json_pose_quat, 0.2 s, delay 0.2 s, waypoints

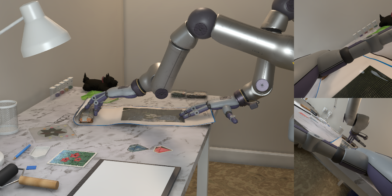R 413 237 698, 27 24 -93, 69 63 36, 106, tips 134 1 35, 32 151 115, 6 162 119, -21 152 115. L 684 473 743, 31 14 -94, -76 -55 -34, 106, tips 135 -2 35, 28 -108 138, 5 -144 131, -16 -102 134. Camera -645 1591 1284, 69 -68 -26, -70 -71 0
{"right": {"position": [0.413, 0.237, 0.698], "rotation": [0.076, 0.399, 0.898, 0.166], "gripper": 0.106, "thumb": [0.134, 0.001, 0.035], "index": [0.032, 0.151, 0.115], "middle": [0.006, 0.162, 0.119], "ring": [-0.021, 0.152, 0.115]}, "left": {"position": [0.684, 0.473, 0.743], "rotation": [0.137, -0.873, 0.455, -0.108], "gripper": 0.106, "thumb": [0.135, -0.002, 0.035], "index": [0.028, -0.108, 0.138], "middle": [0.005, -0.144, 0.131], "ring": [-0.016, -0.102, 0.134]}}

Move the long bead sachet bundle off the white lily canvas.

{"right": {"position": [0.411, 0.235, 0.695], "rotation": [0.072, 0.401, 0.900, 0.156], "index": [0.033, 0.149, 0.117], "middle": [0.005, 0.157, 0.123], "ring": [-0.021, 0.151, 0.116]}, "left": {"position": [0.690, 0.479, 0.743], "rotation": [0.135, -0.876, 0.451, -0.104], "thumb": [0.134, -0.001, 0.035], "middle": [0.005, -0.143, 0.132], "ring": [-0.016, -0.101, 0.134]}}
